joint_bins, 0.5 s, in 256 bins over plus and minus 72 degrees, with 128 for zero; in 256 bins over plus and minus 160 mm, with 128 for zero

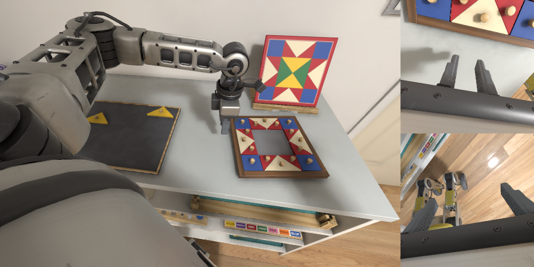R joints -7 107 35 132 -59 98 -130, 274 -297 1059, 0 0 -100, 0 -100 0, 110. L joints 89 52 -97 105 -93 83 1, 436 223 873, 1 0 -100, -79 -61 0, 29. Torso joints 370. Base. Head 39 47. Camera 102 50 1242, 53 43 -74, 63 -78 0

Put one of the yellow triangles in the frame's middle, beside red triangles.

128 128 128 128 128 128 128 255 127 158 130 127 128 129 101 68 128 128 128 128 128 128
